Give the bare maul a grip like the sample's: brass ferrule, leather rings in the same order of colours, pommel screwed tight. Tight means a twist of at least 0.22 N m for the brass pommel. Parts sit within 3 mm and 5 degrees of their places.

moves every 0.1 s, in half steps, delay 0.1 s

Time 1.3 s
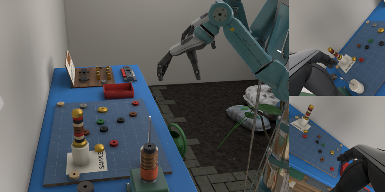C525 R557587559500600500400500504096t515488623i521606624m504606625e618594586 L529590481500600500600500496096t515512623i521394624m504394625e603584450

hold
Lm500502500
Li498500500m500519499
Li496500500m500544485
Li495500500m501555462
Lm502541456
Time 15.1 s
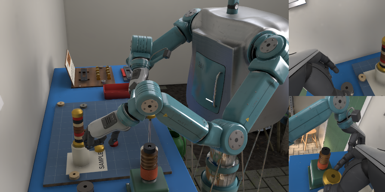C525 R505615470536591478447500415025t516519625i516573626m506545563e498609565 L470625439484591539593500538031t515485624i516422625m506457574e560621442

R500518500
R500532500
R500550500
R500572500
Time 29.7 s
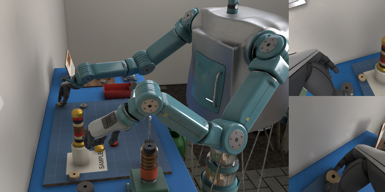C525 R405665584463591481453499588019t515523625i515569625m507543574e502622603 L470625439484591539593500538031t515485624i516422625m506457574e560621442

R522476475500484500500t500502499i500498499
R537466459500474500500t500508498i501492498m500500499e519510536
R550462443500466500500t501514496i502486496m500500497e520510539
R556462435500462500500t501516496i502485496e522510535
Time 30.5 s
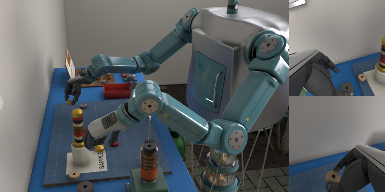C525 R422653565473591468423499564015t515525624i515567625m507544570e508625613 L470625439484591539593500538031t515485624i516422625m506457574e560621442

R561468428499460497500
R559466429499460497500m500500497
R559466429500460500500
R559466428500460500500m500500497
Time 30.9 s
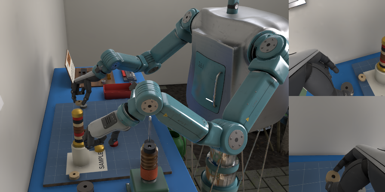C525 R435646550483591462408500540015t515525624i515567625m507544566e509625615 L470625439484591539593500538031t515485624i516422625m506457574e560621442

R559468428498460499500e489494491
R559468428498460499500e486492487
R559470428500460500500m500501499e485492480
R560470426501460498500
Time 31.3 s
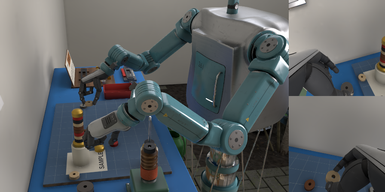C525 R448639535494591458401499512015t515525624i515567625m507544564e507624613 L470625439484591539593500538031t515485624i516422625m506457574e560621442

R560468426498462499500
R560468426498462499500
R560470426500460500500
R560468426500460500500
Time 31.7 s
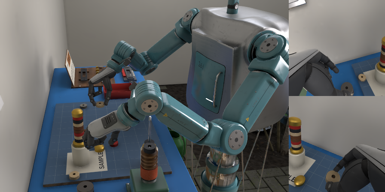C525 R461633520506591458401499484016t515525624i515567625m507545563e504623606 L470625439484591539593500538031t515485624i516422625m506457574e560621442

R560470426501460498500
R560470426499460497500
R560470426498460499500
R560470426498460499500
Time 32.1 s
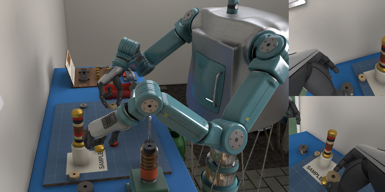C525 R474627504518591462410500457016t515525624i515567625m507545563e500621595 L470625439484591539593500538031t515485624i516422625m506457574e560621442

R560470426500462500500
R561470424500462500500e485470439
R561470424500460500500e475454446
R557472429500462500500e481454448
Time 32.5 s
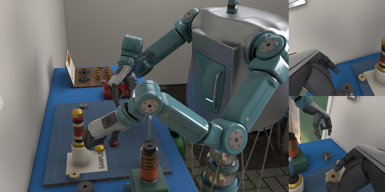C525 R487620489528591469425500433016t515525624i515567625m507545563e497616582 L470625439484591539593500538031t515485624i516422625m506457574e560621442

R551474437498466499500e493466445
R542480448498474499500
R530486465498482499500
R515492480
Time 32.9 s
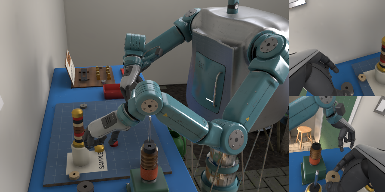C525 R498615476534591476444500417016t515525624i515567625m507545563e495609571 L470625439484591539593500538031t515485624i516422625m506457574e560621442

R505498493500498500500
hold
R499500502500500500500
hold
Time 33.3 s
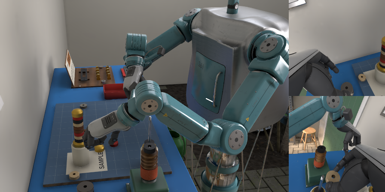C525 R500614474536591478447500415016t515525624i515567625m507545563e495608568 L470625439484591539593500538031t515485624i516422625m506457574e560621442

R506500496
R518502488
R525504482
R522504483t502515497
R515506489
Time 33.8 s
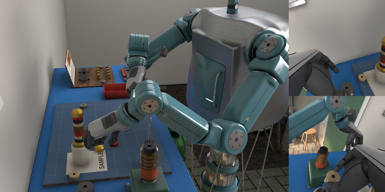C525 R503615472536591478447500415016t515525624i515567625m507545563e496608566 L470625439484591539593500538031t515485624i516422625m506457574e560621442

R506506496
R501510498
R500514500
R500524500
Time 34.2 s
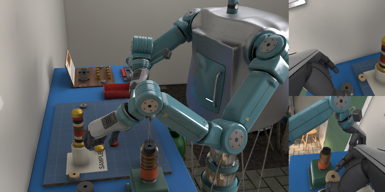C525 R505616470536591478447500415016t516525624i515567625m507545563e497609565 L470625439484591539593500538031t515485624i516422625m506457574e560621442

R500534500
R500548500
R499562502
R500572500
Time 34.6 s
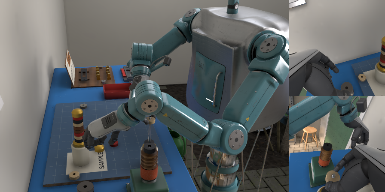C525 R505623470536591478447500415016t516525624i515567625m507545563e499612567 L470625439484591539593500538031t515485624i516422625m506457574e560621442

R500572500
R500560500
R500544500
R500524500
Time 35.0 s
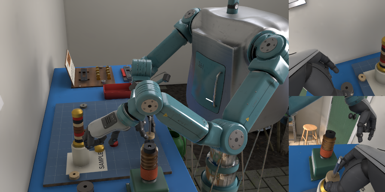C525 R505637470536591478447500415016t516525624i515567625m507545563e502619570 L470625439484591539593500538031t515485624i516422625m506457574e560621442

R500510500
hold
hold
Rt501511497i501489497
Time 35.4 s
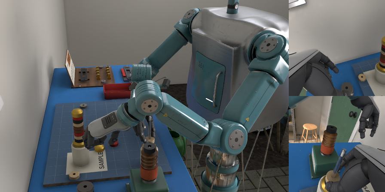C525 R505640470536591478447500415016t516525624i515567625m507545563e503620571 L470625439484591539593500538031t515485624i516422625m506457574e560621442

Rt500504499i500496499
Rt500499500i500501500
R497498503t500499500 L500502504
R486502518t500498500i500502500 L502508520500496500500
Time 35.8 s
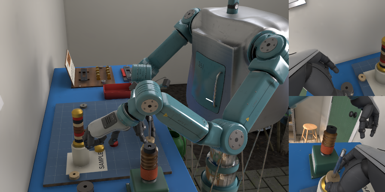C525 R505640470536591478447500415018t516523624i515569625m507545563e503620571 L470625439484591539593500538031t515485624i516422625m506457574e560621442

R475510537t500498500i500502500 L504516541500492500500
R467516562t500495500i500505500m500500502 L508520567500486500500
R461516581t500492500i500509500m500499506 L511520585500484500500e518534534
R462516595 L512520599500482500500e517530531
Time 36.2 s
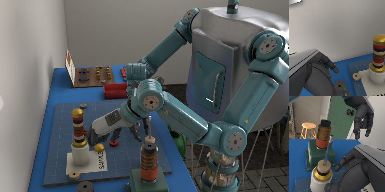C525 R500642479535591478447500415023t516520624i515572625m507544564e502621578 L471629449481591538590500544031t515485624i516422625m506457574e561625447

R466516601m500500506 L513522601500482500500e515524526
R473518604m499500506 L513528601500482500500e513518514
R477518603 L514534600500482500500e511512511
R479518604m500500503 L512544594500482500500e507512514
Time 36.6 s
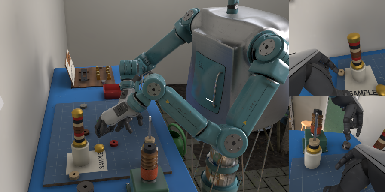C525 R493646503535591477447499415031t515515624i515578625m506544573e502622604 L474635472476591534582501557031t515485624i516422625m506457574e565631452

R481516605 L511552592503482499500e505510519
R483516606 L509562585503482499500e501506513
R486516605 L508568577500482500500e500508520
R489518606 L507572566500482500500e502516536
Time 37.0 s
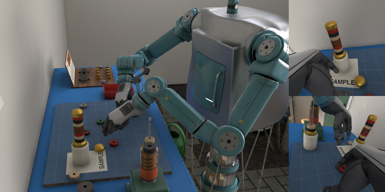C525 R489649522535591477447499415032t515515624i515579625m506544574e505619620 L475645488472591532575500566031t515485624i516422625m506457574e566632455

R490518605 L504566561500484500500e506520548
R492520605 L502552546500488500500
R493522603 L501538533500492500500
R497524599 L500520515
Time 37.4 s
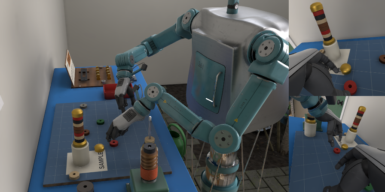C525 R487653544535591477447499415032t515515624i515579625m506544574e512611639 L476658499469591528568500573031t515485624i516422625m506457574e566636463

R497524588 L500508504500498500500
R499524567
R502522546
R503514523
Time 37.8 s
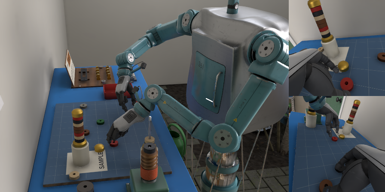C525 R487658561535591477447499415032t515515624i515579625m506544574e519601651 L476659500468591528567500574031t515485624i516422625m506457574e567636466

hold
hold
hold
L492516508t500494500i500504500
L486530512
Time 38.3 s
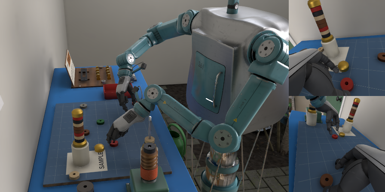C525 R487659563535591478447500415032t515515624i515579625m506544574e520599653 L476659500469591528567500574031t515485624i516422625m506457574e567636466

L489532511i500504500
L493522506t500496500i500504500
R500500500 L498512504t500497500
Lt500497500i500503500
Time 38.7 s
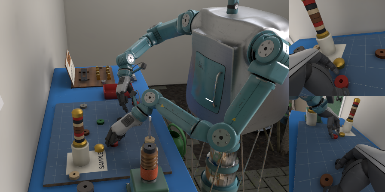C525 R487659563536591478447500415032t515515624i515579625m506544574e520599653 L474665502469591528567500574023t515479624i516426625m506457574e566637468

L500502500t500497500i500503500
L501498498t499497500
L508480491501506498500t499496500i499503500
L516460478500516500500t500496500i499503500
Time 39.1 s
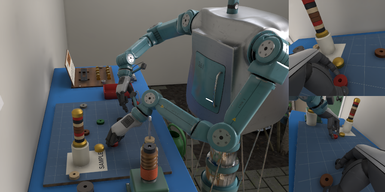C525 R487659563536591478447500415032t515515624i515579625m506544574e520599653 L474665502469591528567500574018t515476624i516430625m506457574e566637468

L520434463502524501500t500501500i499499500e509486434
L526418450500530500500t501495499i501505499m500500499
L527408442500534500500t501489497i502511497m500500497
L528408440500536500500t501485496i502514496
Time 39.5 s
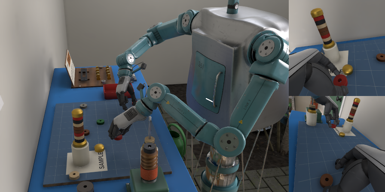C525 R487659563536591478447500415032t515515624i515579625m506544574e520599653 L479651494474591533579500561016t515474624i515431625m506457574e568634457

L527408437501538498500i501513497m500500497
L527410433501538498500t501486496i501513497m500500497
L527412431500536500500m500500497e510444420
L532414431500536500500i502514497m500500497
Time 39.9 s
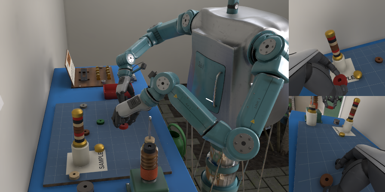C525 R487659563536591477447500415032t515515624i515579625m506544574e520599653 L486630479485591539594500535014t515473624i515431625m506456569e571623436

L538416431500536500500t501487497m500500497
L544424434501536498500
L557442444501534498500m500500497
L566464457503532499500
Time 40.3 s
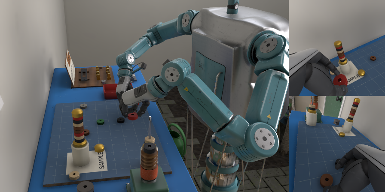C525 R487659563536591477447500415032t515515624i515579625m506544574e520599653 L494616467494591541599500513014t515473624i515432625m506456566e574615426

L561492480503524499500
L545510497501518498500m500499498
L523512503
L508506501
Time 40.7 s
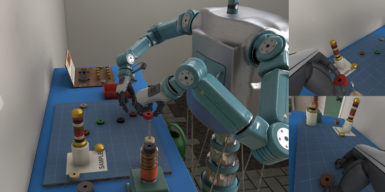C525 R487659563536591478447500415032t515515624i515579625m506544574e520599653 L506614464501591542600500497015t515473624i515432625m506456563e585612419

hold
hold
hold
L500502515
L501502529
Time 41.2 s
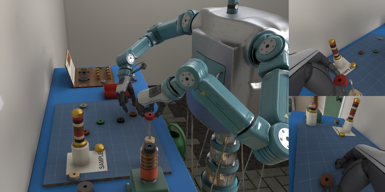C525 R487659563536591478447500415032t515515624i515579625m506544574e520599653 L506614464502591542600500497015t515473624i515432625m506455563e585612419

L502504531
L502506525
L501506513
L500508504
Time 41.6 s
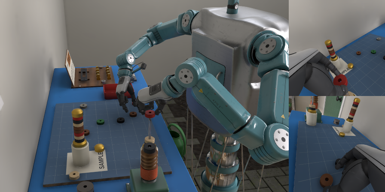C525 R487659563536591478447500415032t515515624i515579625m506544574e520599653 L506615469502591542600499497015t515473624i515432625m506455563e583613421

L500512500
L500520500
L500536500
L500552500
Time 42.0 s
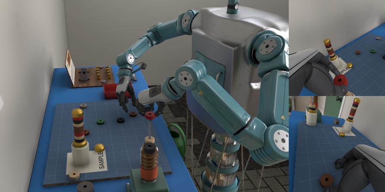C525 R487659563536591478447500415032t515515624i515579625m506544574e520599653 L506618470502591542600499497015t515473624i515432625m506455563e585615422

L500570500
L500578500
L500568500
L500546500
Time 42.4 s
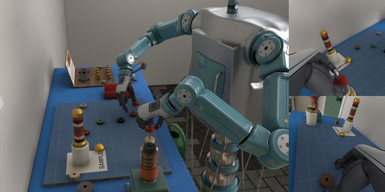C525 R487659563536591478447500415032t515515624i515579625m506544574e520599653 L506631470502591542600499497015t515473624i515432625m506455563e590619424

L500524500
hold
hold
hold
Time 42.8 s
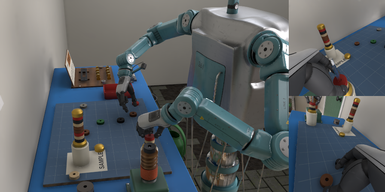C525 R487659563536591478447500415032t515515624i515579625m506544574e520599653 L506637470502591542600500497015t515473624i515432625m506455563e593621425

R509518495t499505500i500495500 L500502500t501493499i501507499
R515532491 Lt499500500i500501500
R514534493t500505500i501495500 L500500500t500501500i500499500
R506524496t500504500i500495500 L500498496t500501500i500498500
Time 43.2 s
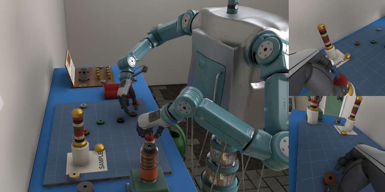C525 R489663562536591478447500415026t515518624i515574625m506544574e521601652 L506637470502591542600500497017t515475624i515431625m506455563e593621425

R503512497t500504500i500495500 L493494480t500502500i500498500
Rt500504500i500496500 L481490464t500502500i500497500
Rt500504500i500495500 L451492457t500510500i500492500m500501504
R501500498t500505500i500495500e494496498 L422496458t500510500i500493500m500502507
